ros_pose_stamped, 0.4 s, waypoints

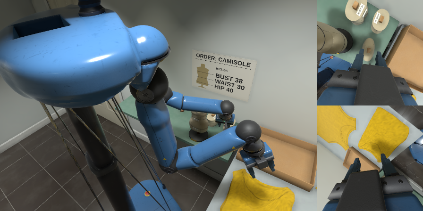R 376 -464 1102, 29 -24 -93, -84 40 -36, 62. L 572 -114 958, 34 25 -91, 61 -79 1, 37. Base. Camera -121 -649 1778, 36 70 -61, 84 -53 -10
right_pose: {position: {x: 0.3756, y: -0.4641, z: 1.1025}, orientation: {x: -0.517, y: 0.834, z: -0.181, w: 0.060}}
right_gripper: {position: 0.0624}
left_pose: {position: {x: 0.5722, y: -0.1139, z: 0.9584}, orientation: {x: -0.924, y: -0.316, z: -0.206, w: 0.067}}
left_gripper: {position: 0.0373}
base: {forward: 0.0000, left: 0.0000, turn_left: 0.000}

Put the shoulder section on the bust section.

right_pose: {position: {x: 0.3758, y: -0.4639, z: 1.0231}, orientation: {x: -0.517, y: 0.834, z: -0.181, w: 0.060}}
left_pose: {position: {x: 0.5745, y: -0.1129, z: 0.8739}, orientation: {x: -0.923, y: -0.319, z: -0.205, w: 0.068}}
base: {forward: 0.0000, left: 0.0001, turn_left: 0.000}
